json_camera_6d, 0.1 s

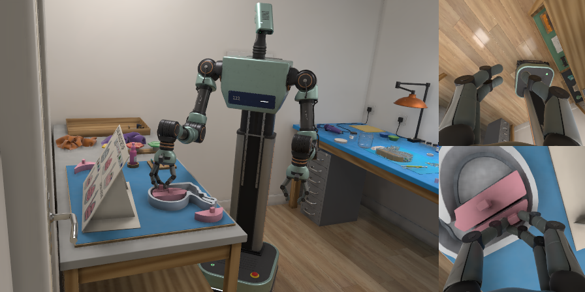R -237 160 1603, -13 99 9, -99 -14 4, 4, tips 0 -13 145, 12 18 147, -12 -3 141. L 304 214 1587, -8 95 29, -95 -15 26, 30, tips 0 24 146, 12 -23 147, -12 -23 147. Base. Camera 691, 8 -96 -29
{"right": {"position": [-0.237, 0.160, 1.603], "rotation": [-0.052, 0.084, -0.995, -0.990, -0.138, 0.040], "gripper": 0.004, "thumb": [0.000, -0.013, 0.145], "index": [0.012, 0.018, 0.147], "middle": [-0.012, -0.003, 0.141]}, "left": {"position": [0.304, 0.214, 1.587], "rotation": [-0.290, 0.255, -0.922, -0.954, -0.154, 0.258], "gripper": 0.030, "thumb": [0.000, 0.024, 0.146], "index": [0.012, -0.023, 0.147], "middle": [-0.012, -0.023, 0.147]}, "base": [0.000, 0.000, 0.000]}

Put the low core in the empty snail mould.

{"right": {"position": [-0.237, 0.161, 1.603], "rotation": [-0.053, 0.085, -0.995, -0.990, -0.139, 0.041], "gripper": 0.018, "thumb": [0.000, -0.021, 0.145], "index": [0.012, 0.025, 0.147], "middle": [-0.012, 0.012, 0.144]}, "left": {"position": [0.304, 0.214, 1.587], "rotation": [-0.290, 0.254, -0.923, -0.954, -0.154, 0.258], "gripper": 0.030, "thumb": [0.000, 0.025, 0.146], "index": [0.012, -0.023, 0.147], "middle": [-0.012, -0.023, 0.147]}, "base": [0.000, 0.000, 0.000]}
